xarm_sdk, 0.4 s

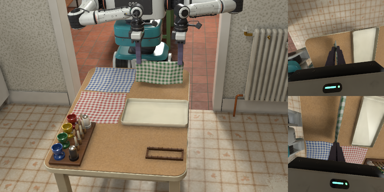R 370 56 165, 11 0 -99, 99 2 11, 2. L 366 268 165, 11 -1 -99, 99 2 11, 9. Base. Camera 1868 350 1017, -80 -15 -58, -15 99 -5
right.set_servo_cartesian([369.7, 56.0, 164.6, 173.6, 0.0, 90.9])
right.set_gripper_position(12)
left.set_servo_cartesian([365.5, 268.2, 164.9, 173.9, 0.4, 91.0])
left.set_gripper_position(57)
base.move(0.0, 0.0, 0.0)

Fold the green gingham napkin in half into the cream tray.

right.set_servo_cartesian([378.4, 55.2, 173.2, 172.1, 0.3, 91.0])
right.set_gripper_position(0)
left.set_servo_cartesian([373.6, 267.0, 173.8, 172.4, 0.1, 91.3])
left.set_gripper_position(31)
base.move(-0.1, 0.0, 0.0)
